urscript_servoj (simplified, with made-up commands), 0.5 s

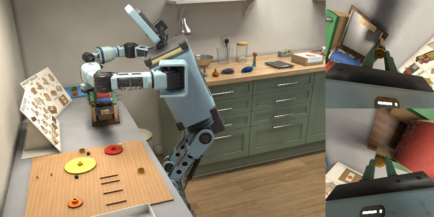R joints 119 37 -99 71 -84 87 164, 610 -287 968, 0 0 -100, -75 66 0, 29. L joints 114 13 -89 81 -90 91 -165, 531 23 968, 0 0 -100, 80 61 0, 27. Torso joints 434. Base. Camera 20 1848 1620, 4 -93 -36, -100 -3 -4
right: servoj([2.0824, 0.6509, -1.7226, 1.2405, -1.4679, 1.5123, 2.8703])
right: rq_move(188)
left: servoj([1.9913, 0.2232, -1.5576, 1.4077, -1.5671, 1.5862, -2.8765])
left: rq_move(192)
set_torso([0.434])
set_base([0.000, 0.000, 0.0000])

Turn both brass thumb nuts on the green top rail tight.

right: servoj([2.0828, 0.6514, -1.7184, 1.2416, -1.4696, 1.5160, 2.8252])
right: rq_move(153)
left: servoj([1.9900, 0.2241, -1.5574, 1.4093, -1.5689, 1.5852, -2.8298])
left: rq_move(158)
